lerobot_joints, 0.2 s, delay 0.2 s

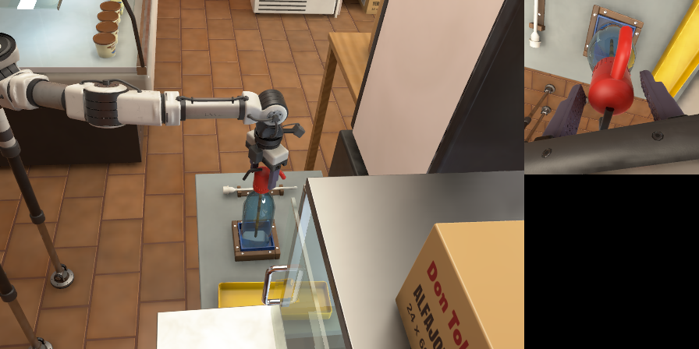R joints 34 105 -109 46 114 -88 153, 910 -141 287, -1 0 -100, 59 -80 0, 64. Torso joints 673. Camera 811 -1041 1196, 8 70 -71, 100 -2 8
{"j1.pos": 33.7, "j2.pos": 104.8, "j3.pos": -109.0, "j4.pos": 46.1, "j5.pos": 113.7, "j6.pos": -87.6, "j7.pos": 152.8, "grip.pos": 58, "t1.pos": 672.7}

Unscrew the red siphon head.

{"j1.pos": 33.7, "j2.pos": 104.7, "j3.pos": -110.3, "j4.pos": 46.4, "j5.pos": 114.7, "j6.pos": -86.5, "j7.pos": 155.1, "grip.pos": 5, "t1.pos": 673.3}
